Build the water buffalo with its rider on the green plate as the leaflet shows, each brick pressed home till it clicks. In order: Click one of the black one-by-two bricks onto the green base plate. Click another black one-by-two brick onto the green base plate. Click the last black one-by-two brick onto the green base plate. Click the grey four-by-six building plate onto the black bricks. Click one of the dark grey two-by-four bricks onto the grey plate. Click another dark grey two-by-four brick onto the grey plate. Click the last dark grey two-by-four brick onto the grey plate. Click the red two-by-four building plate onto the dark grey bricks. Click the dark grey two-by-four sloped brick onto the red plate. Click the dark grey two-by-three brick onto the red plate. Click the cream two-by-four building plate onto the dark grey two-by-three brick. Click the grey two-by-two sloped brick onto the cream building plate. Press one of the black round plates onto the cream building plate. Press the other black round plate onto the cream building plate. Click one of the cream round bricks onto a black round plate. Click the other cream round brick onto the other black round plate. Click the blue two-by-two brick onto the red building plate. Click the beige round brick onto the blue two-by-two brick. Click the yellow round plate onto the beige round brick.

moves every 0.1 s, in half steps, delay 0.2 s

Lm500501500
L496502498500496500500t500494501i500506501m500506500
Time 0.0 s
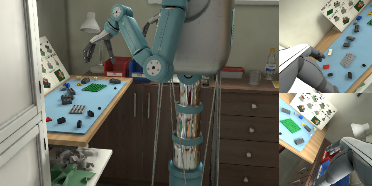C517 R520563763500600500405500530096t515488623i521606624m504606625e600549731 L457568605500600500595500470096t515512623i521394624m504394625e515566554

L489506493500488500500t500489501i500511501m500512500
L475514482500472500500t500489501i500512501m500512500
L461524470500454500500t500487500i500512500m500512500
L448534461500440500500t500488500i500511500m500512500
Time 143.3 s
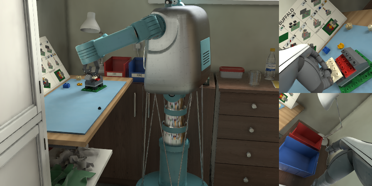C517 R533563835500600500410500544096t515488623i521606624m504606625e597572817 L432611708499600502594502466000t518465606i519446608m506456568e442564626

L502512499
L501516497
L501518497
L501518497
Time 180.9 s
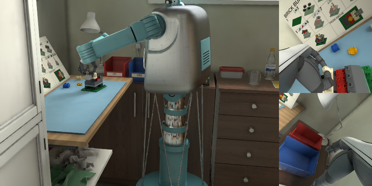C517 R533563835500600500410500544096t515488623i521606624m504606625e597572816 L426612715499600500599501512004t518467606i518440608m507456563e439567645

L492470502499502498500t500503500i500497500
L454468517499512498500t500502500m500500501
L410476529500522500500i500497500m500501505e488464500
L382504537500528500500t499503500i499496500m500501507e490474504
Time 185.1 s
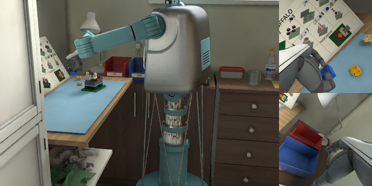C517 R533563835500600500410500544096t515488623i521606624m504606625e597572817 L411605724499600501596501473010t518471606i518436608m506455564e437559643

L609466490499518498500e499488494
L584510491499514498500
L551548495499508498500
L522558498
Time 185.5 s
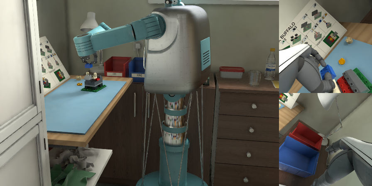C517 R533563835500600500410500544096t515488623i521606624m504606625e597571816 L432599722499600501592501462011t518471607i518436608m506455563e437558640

L507542500
L503522501
L502512499
hold
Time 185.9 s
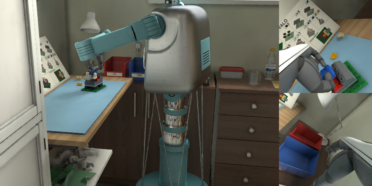C517 R533563835500600500410500544096t515488623i521606624m504606625e597571816 L435608721500600500592500461011t518471607i518436608m506455563e438563640

hold
hold
L499502498501498502500
L497506495500496504500
L497508495
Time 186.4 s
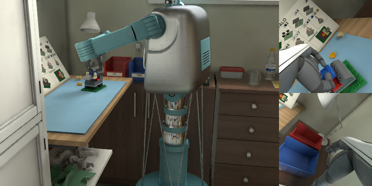C517 R533563835500600500410500544096t515488623i521606624m504606625e597571816 L435609721500600500592500461011t518471607i518436608m506455563e439563640

L500508496
L499508498
L500508500
L500510500
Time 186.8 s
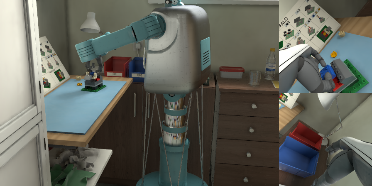C517 R533563835500600500410500544096t515488623i521606624m504606625e597571816 L434610720498600500593502462011t518471607i518436608m506455563e439564639

L501510502
L500510500
L500508500
L500510500
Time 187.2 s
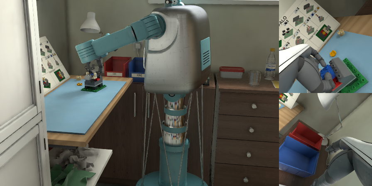C517 R533563835500600500410500544096t515488623i521606624m504606625e597571816 L434612720498600500593502462011t518471607i518436608m506455563e439565639

L502514499
L501518497500500500500
L501522495
L503526493
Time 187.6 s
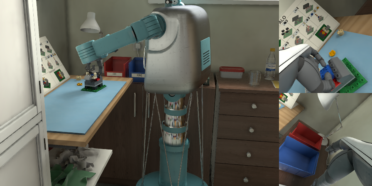C517 R533563835500600500410500544096t515488623i521606624m504606625e597571816 L434614720498600501593503462011t518471606i518435608m506455563e440566639

L503528493
hold
hold
L500512500t500497500i500504500e498496504
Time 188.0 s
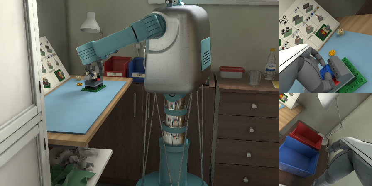C517 R533563835500600500410500544096t515488623i521606624m504606625e597572816 L435614720497600502593504462011t518471605i518435607m506455563e440567638

L498500501t500499500i500501500
L498496501t500501500i500499500
L498492501
L498476501499500498500t500503500i500498500
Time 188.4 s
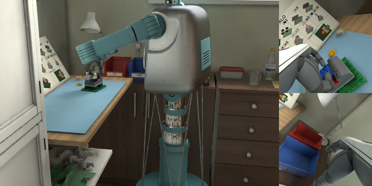C517 R533564835500600500410500544096t515488623i521606624m504606625e597572816 L434614720498600501593502462011t518471606i518435607m506455563e440565639

L498464501500500496500t500502500
L500458500t500502500i500498500m500501504
L500460500499500498500t499503500i499497500m500500506
L500470500t499506501i499494501m500500506
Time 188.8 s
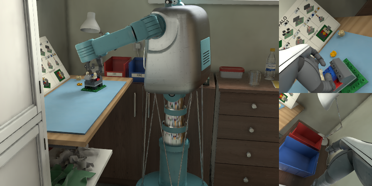C517 R533563835500600500410500544096t515488623i521606624m504606625e597571816 L434609720500600501593500462014t518473606i518433607m506455563e438563639

L501484502m500500506
L500494500m500501505
Lt500501500m500501504
hold
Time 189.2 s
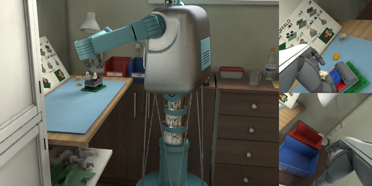C517 R533563835500600500410500544096t515488623i521606624m504606625e597571816 L434604720500600500593500462022t517479607i517428608m506456571e438561640

hold
L500498500
R500498500e497502507 Le494500501
Re493504511 Le490506504
Re491508515 L500500500e489514505
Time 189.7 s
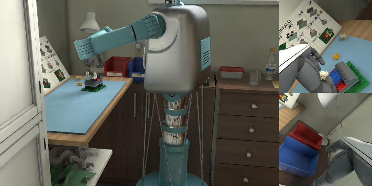C517 R533563835500600500410500544096t515488623i521606624m504606625e597572817 L434603720500600500593500462022t517479606i517427608m506457574e437561640

R500498500e490508518 Le488518507
Re488508519 Le486522508
Re488508519 Le485524509
R500500500e488508519 Le485522509
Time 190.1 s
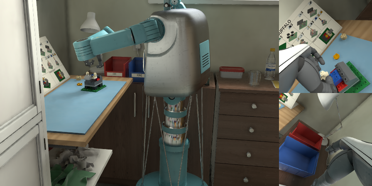C517 R533563835500600500410500544096t515488623i521606624m504606625e595573820 L434603720500600500593500462022t517479606i517427608m506457574e435564641

Re489508516 L500502500e486520508
R500502500e491506512 Le491516508
Re493504507
hold
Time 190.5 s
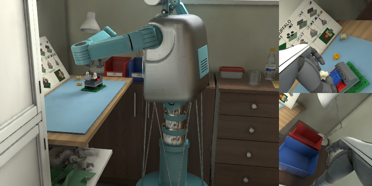C517 R533563835500600500410500544096t515488623i521606624m504606625e593575824 L434603720500600500593500462022t517479606i517427608m506457574e432569643

hold
hold
hold
L491506512500498500500
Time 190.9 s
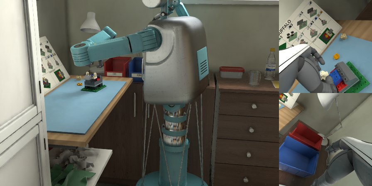C517 R533563835500600500410500544096t515488623i521606624m504606625e592575824 L434603720500600500593500462022t517479606i517427608m506457574e432569643

L480510529500494500500
L463516558500490500500
L447524582500484500500
L434532599500480500500
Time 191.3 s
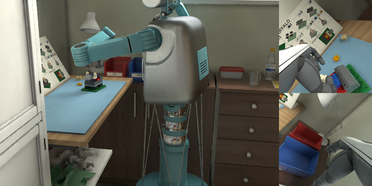C517 R533563835500600500410500544096t515488623i521606624m504606625e592576824 L430605726500600500594500466022t517479606i517427608m506457574e432570649

L427538608501478502500
L426544613501478502500e521502611
L427550610501480502500
L434556599502482503500
